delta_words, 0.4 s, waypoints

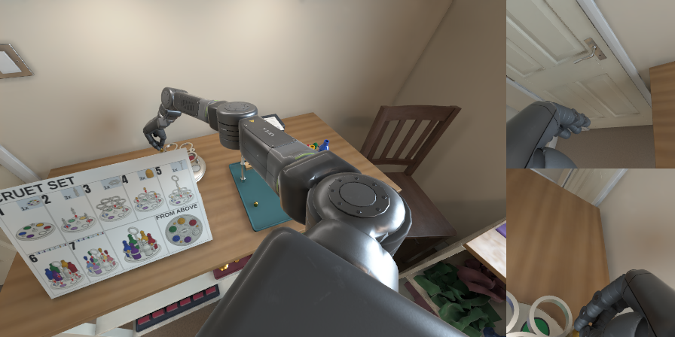R -357 507 589, -2 100 0, -100 -2 3, 0, tips 16 48 122, 25 53 125, 6 50 123, -10 40 60, -21 40 54. L -579 145 79, 0 100 0, 81 0 -59, 96, tips 15 12 123, 21 -106 124, 4 -106 125, -13 -107 122, -28 -104 102. Base. Head -54 46. Camera 604, 1 73 68, 100 -2 0

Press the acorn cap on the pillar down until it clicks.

R right 4 down 10 near 1 tipright 1t500503499i498496498m500500501r500501502l500500502 L left 1 away 2 tipaway 0 B500499500 E501500
